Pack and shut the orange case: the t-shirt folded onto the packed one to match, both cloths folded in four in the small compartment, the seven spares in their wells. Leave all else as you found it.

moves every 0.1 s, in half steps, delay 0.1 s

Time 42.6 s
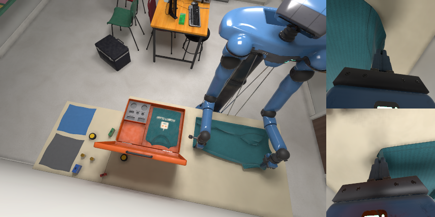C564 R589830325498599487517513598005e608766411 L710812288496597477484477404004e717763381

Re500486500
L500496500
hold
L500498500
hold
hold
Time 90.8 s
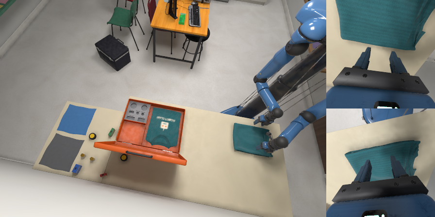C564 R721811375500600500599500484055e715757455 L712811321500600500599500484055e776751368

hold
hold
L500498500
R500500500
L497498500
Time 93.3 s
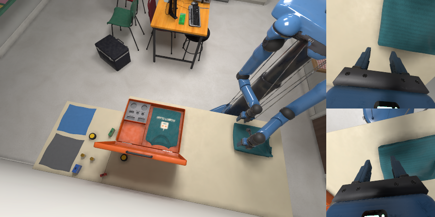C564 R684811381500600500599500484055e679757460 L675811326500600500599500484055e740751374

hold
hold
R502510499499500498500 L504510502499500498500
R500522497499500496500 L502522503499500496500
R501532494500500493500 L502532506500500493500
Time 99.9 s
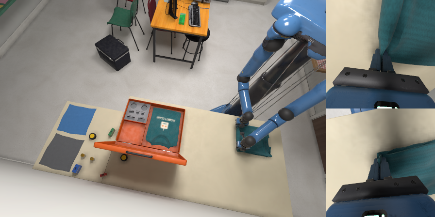C564 R691837378511599499598489484009e679757456 L683837327510599499598490484009e737749372

R504482499 L504480499500500503500
R504480499500500503500 L504480499500500503500
R503478498501500504500 L503480498501500504500
R503476498501500504500 L503478498
R503476498501498504500 L504476499502500503500
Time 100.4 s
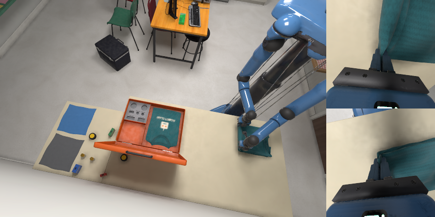C564 R692831378507600499598493484008e679757456 L684831327507600499598493484009e741751374

R503476500501498504500 L503474498501500504500
R503472498499500506500 L503472498501498504500
R502470499500500507500 L503472498501498504500
R502468499500498507500 L503470498502500506500
R500468497500498507500 L502466496500500507500
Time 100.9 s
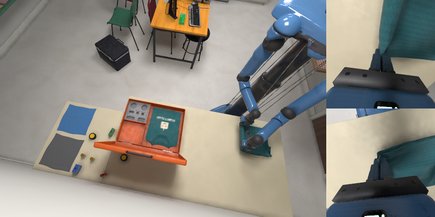C564 R692823377502600499599498485008e679757456 L685823326503600500599497485009e745753376

R500466497500500507500 L502464496500498507500
R500462497499500508500 L502464499500498507500
R500460497500498510500 L500462497501500509500
R499460498500498510500 L500460497501500509500
R495458496495498511500 L501458494500496510500
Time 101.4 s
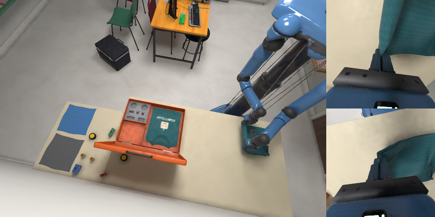C564 R692813376494600498599505486008e679757455 L685813326495600501599505485009e749754378

R493456493492496513500 L500456493498494511500
R488454494491492514500 L499452491498494514500
R484452492489490515500 L497450490496492515500
R480450490486488518500 L496450488496490515500
R479448488486486518500 L496450488495488516500
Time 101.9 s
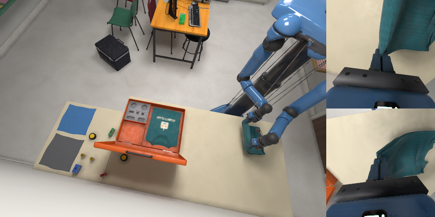C564 R689800374482598489598517492008e679757457 L685800323483598498598517491009e752755379

R477446489486484518500 L497448485493486517500
R476446488486484518500 L497446485495486516500
R473446487490484517500 L496446488496486515500
R473446487493484517500 L499446488496486515500
R473446487496484515500 L500446490496484515500
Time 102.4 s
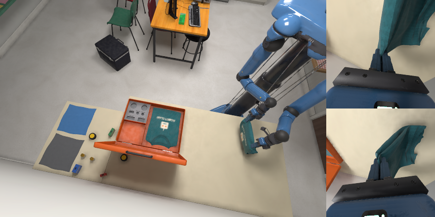C564 R682785371470592473595532504008e678757458 L684785320469594490595532502008e755755381

R473444490498484514500 L501444492498482514500
R470442490499482516500 L503444490498482514500
R469442488499480516500 L504444492498480514500
R468442486499480516500 L504444495498478514500
R466444487498478514500 L505444496498478514500
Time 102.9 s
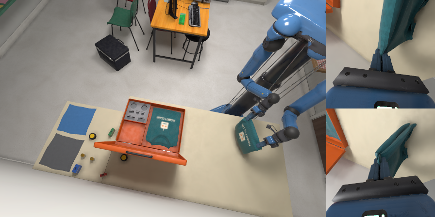C564 R675771368464587467589543518008e679757456 L685771318460590482589543516008e756756381

R466448487498478514500 L506448498498478514500
R467448485497478512500 L506450498498478511500
R468452486497478512500 L504454499497478510500
R468458486498480511500 L503458500497478510500
R471462487497482510500 L504462502497478510500
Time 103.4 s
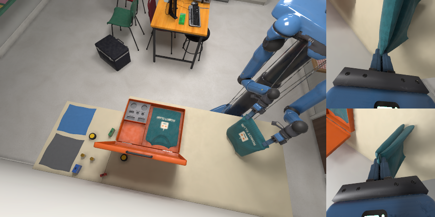C564 R665756363462582456576554536008e680757451 L686756317454584470577554534008e756756381

R473466487499482508500 L502466503497480507500
R473468487499482508500 L504470505497482507500
R473472487499484508500 L502472503497484507500
R476474488500486507500 L501474504497484507500
R477474489500488507500 L501474504499484506500
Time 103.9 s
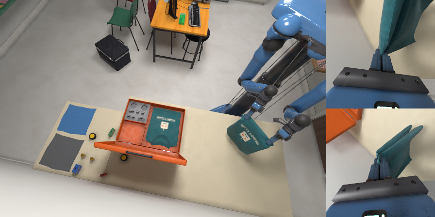C564 R658747359464578449565560547008e679757446 L687747318455580460566560545008e755756382

R479478488501490509500 L501478504498486504500
R479480488501490509500 L499480506498486504500
R481482491503490508500 L500482507499486506500
R483482490502492506500 L500482507499488506500
R483484490500492507500 L499484506500490503500
